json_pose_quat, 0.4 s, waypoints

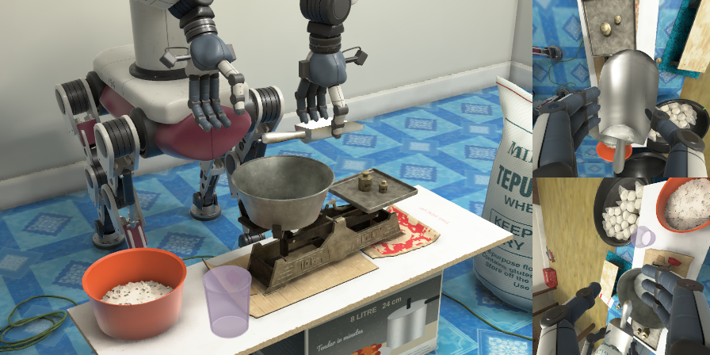R 618 -129 652, 58 -1 -81, -79 -22 -57, 59, tips 0 -39 145, 23 37 146, 0 37 146, -23 37 146. L 632 77 595, 0 0 -100, 100 -6 0, 65, tips 0 44 145, 23 -38 147, 0 -38 147, -23 -38 147. Camera 1767 -693 1145, -78 44 -44, 50 87 -3
{"right": {"position": [0.618, -0.129, 0.652], "rotation": [0.186, -0.742, 0.596, -0.243], "gripper": 0.059, "thumb": [0.000, -0.039, 0.145], "index": [0.023, 0.037, 0.146], "middle": [0.000, 0.037, 0.146], "ring": [-0.023, 0.037, 0.146]}, "left": {"position": [0.632, 0.077, 0.595], "rotation": [0.003, -0.729, -0.685, -0.001], "gripper": 0.065, "thumb": [0.000, 0.044, 0.145], "index": [0.023, -0.038, 0.147], "middle": [0.000, -0.038, 0.147], "ring": [-0.023, -0.038, 0.147]}}

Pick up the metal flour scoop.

{"right": {"position": [0.618, -0.121, 0.649], "index": [0.023, 0.038, 0.146], "middle": [0.000, 0.038, 0.146], "ring": [-0.023, 0.038, 0.146]}, "left": {"position": [0.635, -0.002, 0.601], "rotation": [0.002, -0.656, -0.755, 0.000], "gripper": 0.050, "thumb": [0.000, 0.023, 0.142], "index": [0.023, -0.023, 0.145], "middle": [0.000, -0.023, 0.145], "ring": [-0.023, -0.023, 0.145]}}
